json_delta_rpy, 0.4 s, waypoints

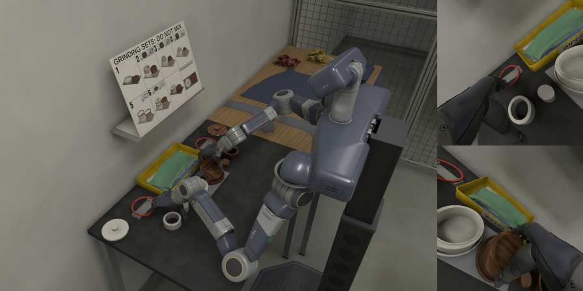R 535 -66 68, 0 -1 -100, 100 0 0, 96, tips 14 -12 123, 21 102 125, 4 102 125, -13 97 122, -28 95 107. L 532 243 69, 0 0 -100, -100 0 0, 96, tips 15 17 120, 21 -111 121, 4 -111 123, -12 -112 119, -28 -108 99. Base. Camera -92 982 1170, 38 -68 -63, -87 -49 1

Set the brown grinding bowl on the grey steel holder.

{"right": {"position": {"x": -0.6, "y": 1.3, "z": -5.2}, "rotation": {"roll": -0.1, "pitch": -0.3, "yaw": -0.1}, "grip": 0.88, "thumb": {"thumb_x": -1.5, "thumb_y": 39.0, "thumb_z": 4.0}, "index": {"index_x": -0.6, "index_y": -18.0, "index_z": 3.0}, "middle": {"middle_x": 0.2, "middle_y": -17.0, "middle_z": 0.1}, "ring": {"ring_x": 0.9, "ring_y": -5.0, "ring_z": 0.5}, "little": {"little_x": 0.0, "little_y": 0.0, "little_z": 0.1}}, "left": {"position": {"x": -0.1, "y": 0.0, "z": -0.3}, "rotation": {"roll": 0.1, "pitch": -0.6, "yaw": 0.0}, "thumb": {"thumb_x": -0.2, "thumb_y": 0.8, "thumb_z": -0.5}, "index": {"index_x": 0.1, "index_y": -1.0, "index_z": -0.2}, "middle": {"middle_x": 0.0, "middle_y": -0.2, "middle_z": -0.2}, "ring": {"ring_x": 0.1, "ring_y": -0.1, "ring_z": -0.1}, "little": {"little_x": 1.0, "little_y": -1.1, "little_z": -0.6}}}
